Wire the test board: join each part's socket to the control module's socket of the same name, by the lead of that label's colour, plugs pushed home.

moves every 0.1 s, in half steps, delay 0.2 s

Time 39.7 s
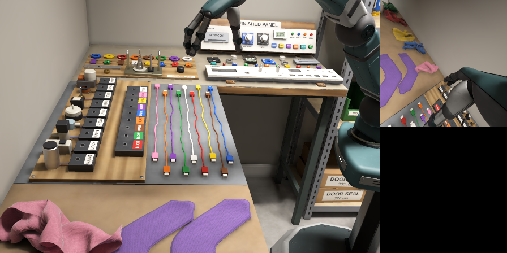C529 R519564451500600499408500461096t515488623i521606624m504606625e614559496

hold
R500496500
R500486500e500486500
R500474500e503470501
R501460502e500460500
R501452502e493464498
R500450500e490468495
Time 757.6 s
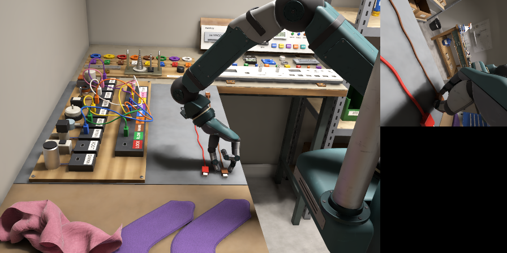C529 R533649458503588454600500507008t515530624i516562626m506543574e559539447

Rt500506498i501492497m500500499
Rt501512496i502488495m500500497
Rt501511497i502491497
Rt501506498i501495498m500500497
Rm500500497
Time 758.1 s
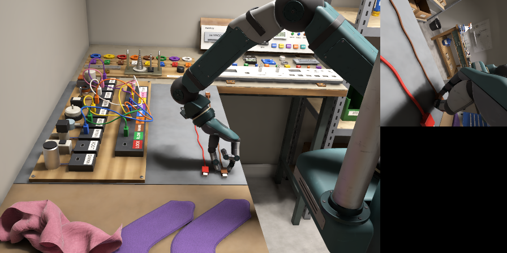C529 R533649458503588454600500507005t515531624i516559625m506544572e559539447

Rm500500497
Rm500500497
hold
R500498500m500500497
R500492500
R500480500
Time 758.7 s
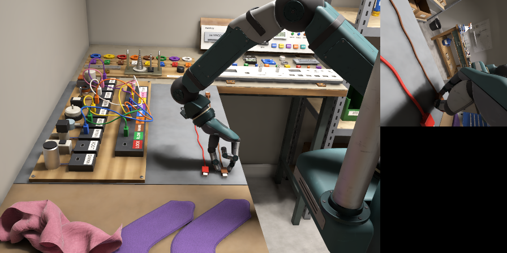C529 R533649458503588454600500507006t516531624i516560625m506544567e559539447

R503464501
R495450517500504500500
R485440542500508500500
R476440568499512498500
R472446585499516498500t500507499m500501499
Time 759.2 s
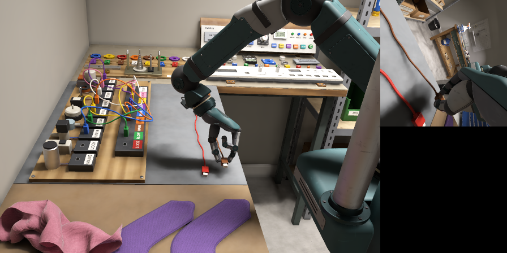C529 R532640460502589454600500505006t516531624i516560625m506544565e562535446

R469452595500516500500t501508498i501492498m500501498
R467454595500514500500t501510497i501491497
R470460586500512500500t501511497i501489497
R476466573500510500500t501512496i502488496
R484478549500506500500t501513496i502486496m500500499
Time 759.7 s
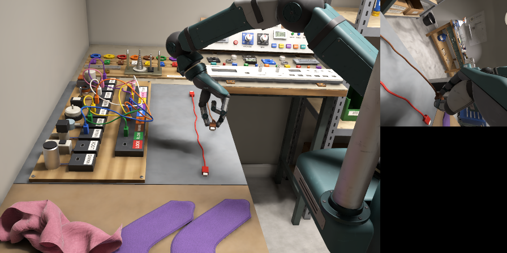C529 R523625485496588453600500490005t516532624i516560625m507545564e563544459

R493490522
Rt501511497i502488496
Rt500506499i501493498
Rt500505499i501494498
Ri501495498m500500501 B496500500
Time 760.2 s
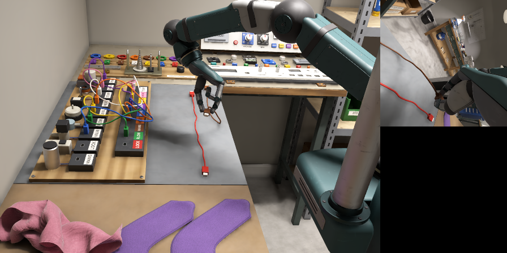C529 R521622492494588453599500488005t516532624i516560625m507545563e562549462

B484500500
B468500500
B455500500
B448500499
R499500498 B449500499
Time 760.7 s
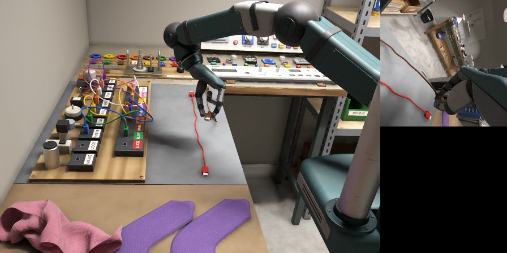C529 R522622483494588453599500488006t515531624i516560625m507545564e562549456

B457500499
B470500500
B486500500
R501502504500500500500
hold
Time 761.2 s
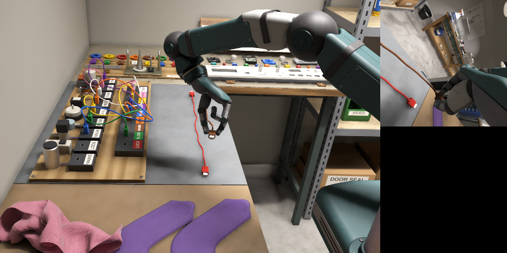C529 R523622460494588454599500488006t515531624i516560625m507545564e564549431

R501500502
hold
hold
hold
R492498507503496509500
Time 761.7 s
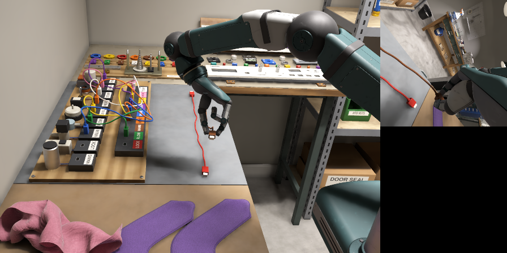C529 R523622461494588453599500487006t515531624i516560625m507545564e564549431

R484496514508492523500
R474492522513486536500
R468492529518482542500t501507498m500500501
R465492532521480546500t501509497i501492498
R463492533523476545500t501510497i501491497m500500499
